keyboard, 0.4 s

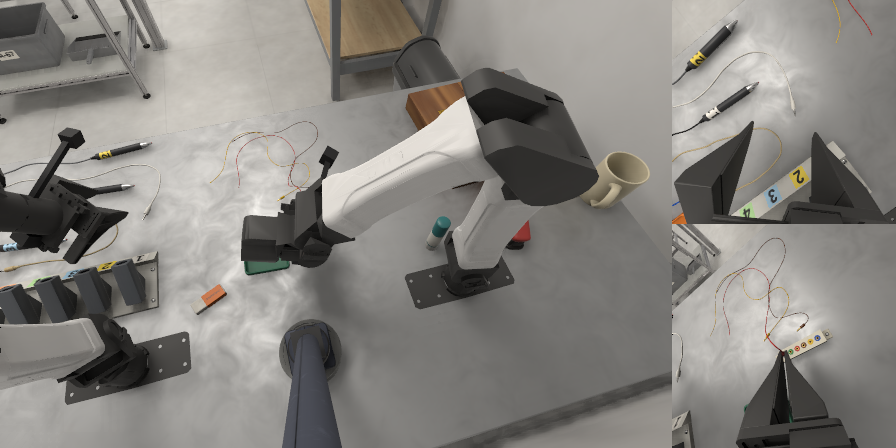R -63 557 354, -19 77 61, 97 25 -1, 4. L -421 541 341, 12 91 39, 83 12 -54, 75. Camera 627, 0 88 48, 100 0 0

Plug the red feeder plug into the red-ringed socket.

R> d10 f13 w2 i10 q9 l10 x3
